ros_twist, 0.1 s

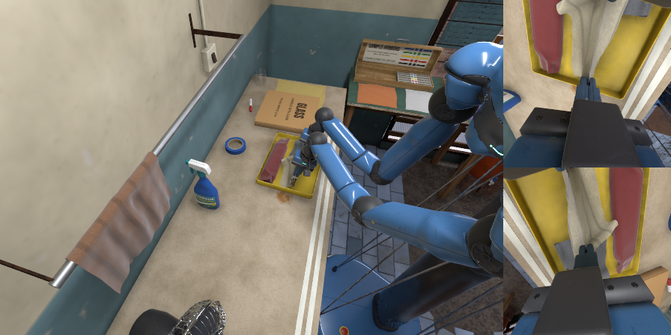R 455 -397 941, 25 6 -97, 97 -10 24, 2. L 466 -266 940, 24 -7 -97, -97 7 -24, 4. Base. Camera 455 525 1845, 18 -64 -75, -97 -26 -1

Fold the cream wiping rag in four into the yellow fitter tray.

right_twist: {linear: {x: -0.083, y: 0.006, z: -0.071}, angular: {x: 0.09, y: 0.08, z: 0.00}}
right_gripper: {position: 0.000}
left_twist: {linear: {x: -0.068, y: 0.007, z: -0.077}, angular: {x: 0.00, y: 0.09, z: 0.00}}
left_gripper: {position: 0.000}
cmd_vel: {linear: {x: 0.000, y: 0.000}, angular: {z: 0.00}}
